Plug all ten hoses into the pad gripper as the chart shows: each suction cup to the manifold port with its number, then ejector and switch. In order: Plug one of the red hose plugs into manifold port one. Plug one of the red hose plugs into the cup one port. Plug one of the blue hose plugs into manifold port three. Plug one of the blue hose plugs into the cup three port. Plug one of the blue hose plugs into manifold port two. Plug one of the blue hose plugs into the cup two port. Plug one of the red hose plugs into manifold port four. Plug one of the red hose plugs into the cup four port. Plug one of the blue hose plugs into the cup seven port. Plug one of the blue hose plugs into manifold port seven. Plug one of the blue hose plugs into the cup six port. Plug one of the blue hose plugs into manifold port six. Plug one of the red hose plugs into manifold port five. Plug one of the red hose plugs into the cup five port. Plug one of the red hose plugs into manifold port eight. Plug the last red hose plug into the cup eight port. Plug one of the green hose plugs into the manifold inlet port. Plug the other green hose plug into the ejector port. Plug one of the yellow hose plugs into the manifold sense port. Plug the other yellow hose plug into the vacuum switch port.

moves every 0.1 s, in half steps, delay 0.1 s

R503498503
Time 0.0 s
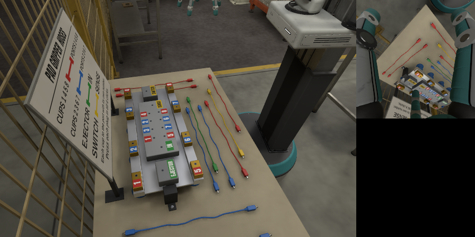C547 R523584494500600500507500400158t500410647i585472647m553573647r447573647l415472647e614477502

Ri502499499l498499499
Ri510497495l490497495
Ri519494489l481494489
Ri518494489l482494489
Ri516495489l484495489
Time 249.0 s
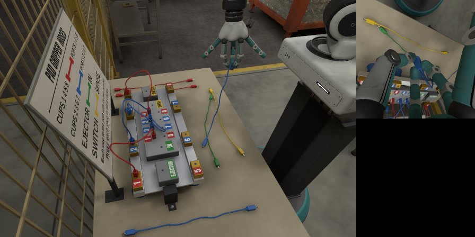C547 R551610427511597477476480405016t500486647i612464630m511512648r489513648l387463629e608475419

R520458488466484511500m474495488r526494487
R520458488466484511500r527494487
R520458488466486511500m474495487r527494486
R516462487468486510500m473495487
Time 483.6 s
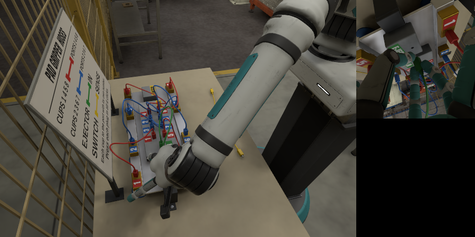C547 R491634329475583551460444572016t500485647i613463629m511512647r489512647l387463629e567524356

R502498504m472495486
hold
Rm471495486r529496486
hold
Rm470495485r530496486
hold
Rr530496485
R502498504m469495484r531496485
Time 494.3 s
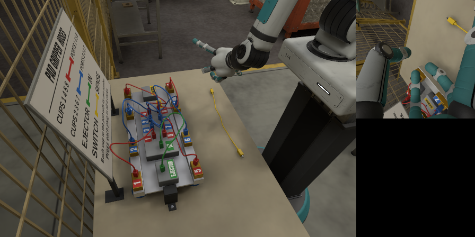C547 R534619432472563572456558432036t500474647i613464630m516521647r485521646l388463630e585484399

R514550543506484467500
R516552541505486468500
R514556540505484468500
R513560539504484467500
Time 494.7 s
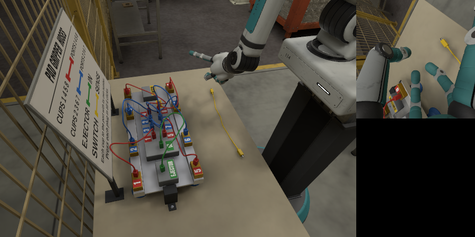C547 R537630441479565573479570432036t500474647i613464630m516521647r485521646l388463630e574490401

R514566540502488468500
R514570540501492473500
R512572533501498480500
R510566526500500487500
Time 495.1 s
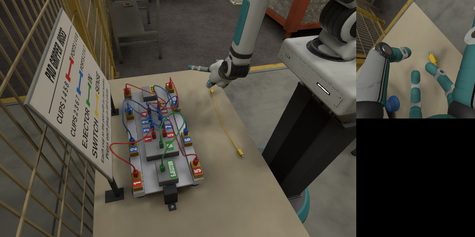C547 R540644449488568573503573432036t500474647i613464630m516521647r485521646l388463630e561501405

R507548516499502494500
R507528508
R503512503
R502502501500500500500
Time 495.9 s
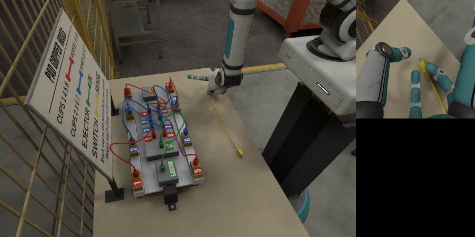C547 R541656453493568573507573432036t500474647i613464630m516521647r485521646l388463630e552511408

R500522500502504501500
R500526500
R500524500
R502518501
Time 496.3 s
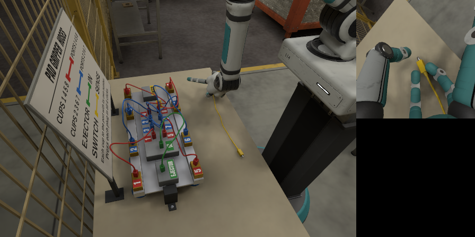C547 R541660453494567574505574433036t500474647i613464630m516521647r485521646l388463630e549515407

R502510501502500501500t500502500m499499500r501499500l499500499
R502506501t500506500m497498501r502497501
R500508500m497498501r503498501
Rt500506500m496499501r503498501
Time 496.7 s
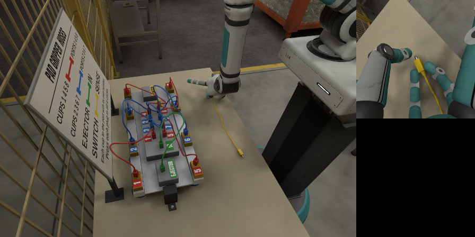C547 R541662452494567574505574433028t500478647i613464630m515517646r486517646l389464631e547518406

Rt500506500m496498501r504498501
Rt500506499m498503500r501502500
Rt500506500
R503502503t500505500m499504500
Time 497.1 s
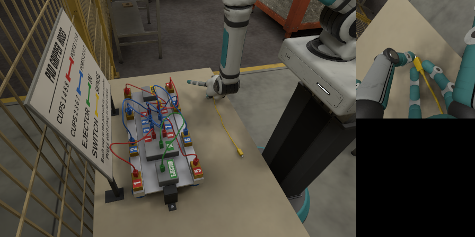C547 R541662452494567574505574433019t500485647i613464630m513513646r487514646l389464631e547519406

R503502503t500505500
Rt500505500
Rt500505500
Rt500505500
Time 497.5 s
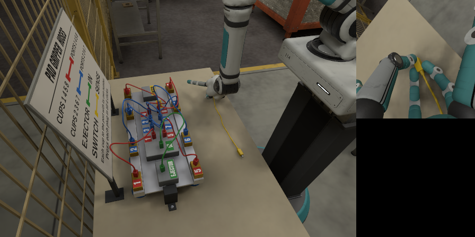C547 R541662452494567574505574433015t500491647i613464630m513513646r487513646l389464631e547519406

Rt500502498m498502500r502502500
Rt500504496i498500501m496499499r504499499l500500499
Rt500505495i497501503m495497498r505497498l501500500
Rt500501498i498500501r505498499l499500499
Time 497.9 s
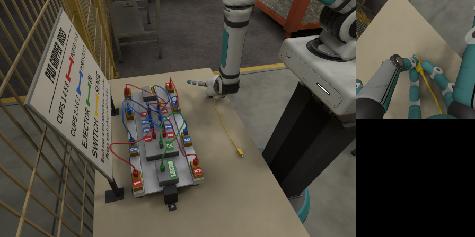C547 R541663452494567574505574433011t500496644i611464631m513512645r487513645l391465632e547519406

Rt500493502i501500499m496499500r505499500l498499498
R502498504t500488504i502500498m496500501r504500501l494498495
R503496503i502499498m496500501
R502494501m495500501r505500501l496499496
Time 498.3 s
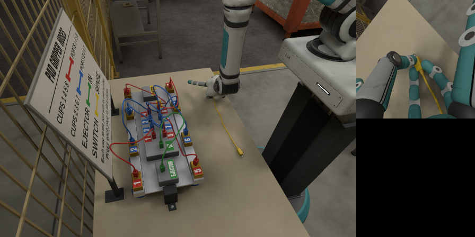C547 R541663452494567574505574433015t500489646i609465633m513512647r487512647l391465633e547519406

R502488501m494500500r506499500l496499496
R502476501i504499496m493500499r507499499
R502464501m492499498r508498498
R502454501r509498497
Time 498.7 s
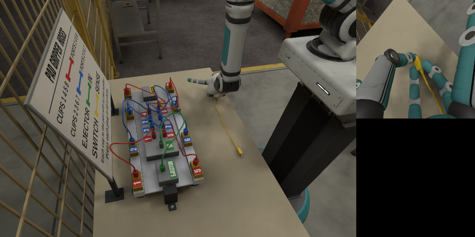C547 R541659452494567574505574433017t500486646i609464633m512513648r487513649l390464632e548516406

R502452501m491498497
R502468501r510498496
Rm490498496r511498495
Rm489498495
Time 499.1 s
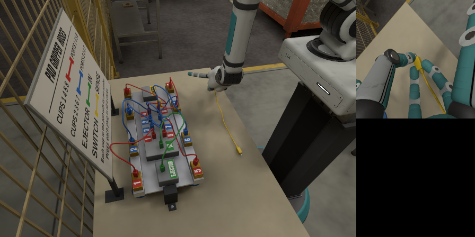C547 R541651452494567574505574433016t500486646i609465633m512512648r488512648l389464631e554508407

Rr512498495
Rm488498495
Rr513498495
R500498503m487498495
R499488504498500499500m486498495r514498495
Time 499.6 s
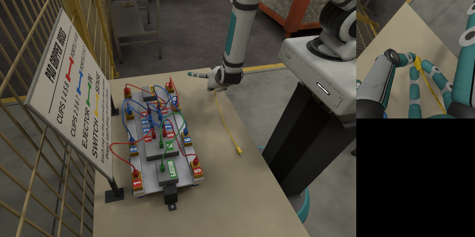C547 R541651452494567574505574433016t500486646i609465633m512512647r488512647l389464631e554508407

R496474505496500499500r515498494
R495454506488498498500m485498494
R492438509484498497500r516498494
R490432512477498497500m484498494
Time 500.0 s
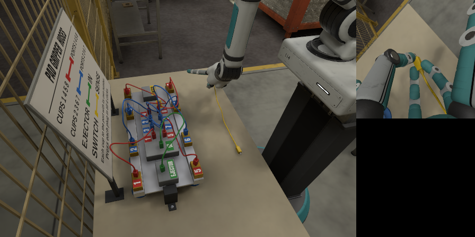C547 R540646453494570571506572430016t500486646i609465633m512512647r488512647l389464631e559502409

R488432511473498496500m483498494r517498494
R488438511474498494500
R492444509475498495500r518498493
R489452504475498495500m482498493r519497493
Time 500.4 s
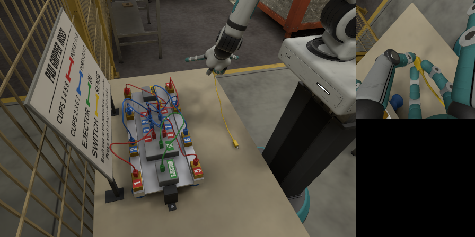C547 R538633455495581558509558419016t500486646i609465633m512512647r488512647l389464631e578487416

R487458500477498497500m481497492
R482466491478498495500r519497492
R477470481477498494500m480497492r520497492
R470474473475498495500m479497492r520497491
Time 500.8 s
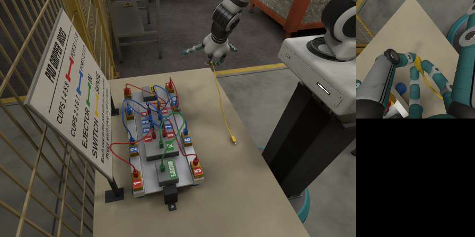C547 R535624454497590543511543410016t500486646i609465633m512512647r489512648l389464631e589481418

R465474467473498496500r521497491
R462474461470498496500m478497491
R460474457468496495500r522497491
R457476455467496494500m477497490r522496490
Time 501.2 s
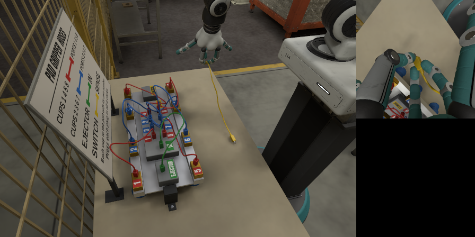C547 R527619446499597525514524404016t500486646i609465633m512512648r489512647l389464631e592480419

R454478452464496494500
R449482451461496494500m476496490r523496490
R447488452461496494500
R444494452461498494500m475496489r524496489
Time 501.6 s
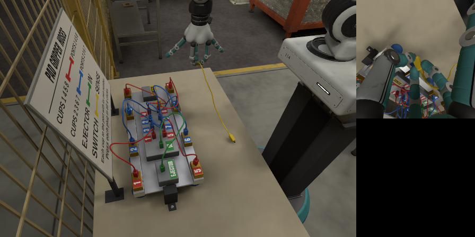C547 R517614435503600499517499401015t500486646i609465633m512512647r489512647l389464631e588482420

R443498453462498493500
R443500453462496493500r525496488
R443502453461496494500m474496488
R443504456461498494500r526496488
